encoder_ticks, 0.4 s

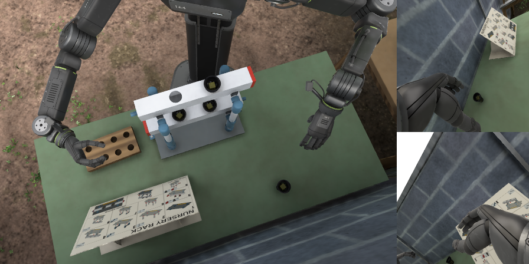R joints 46 35 -37 47 142 -71 -8, 603 -213 349, -28 96 0, 96 28 0, 24, tips 12 21 105, 18 58 105, 4 57 106, -10 58 102, -23 60 92. L joints -44 70 42 124 68 -59 15, 405 407 327, 0 0 -100, -99 13 0, 73, tips 13 3 105, 18 -81 106, 3 -83 105, -11 -83 102, -24 -82 89. Torso joints 858. Base. Camera 694 115 1215, -24 -5 -97, -21 98 0
2573,2452,1633,2585,3661,1235,1955,24,12,21,105,18,58,105,4,57,106,-10,58,102,-23,60,92,1550,2848,2531,3459,2821,1375,2216,73,13,3,105,18,-81,106,3,-83,105,-11,-83,102,-24,-82,89,858,0,0,2048

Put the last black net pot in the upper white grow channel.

2573,2453,1633,2588,3661,1237,1956,24,12,21,105,18,57,106,4,57,105,-11,59,102,-23,60,92,1550,2847,2532,3460,2821,1374,2215,73,13,3,105,18,-82,105,3,-83,105,-11,-82,102,-23,-83,89,858,0,0,2048
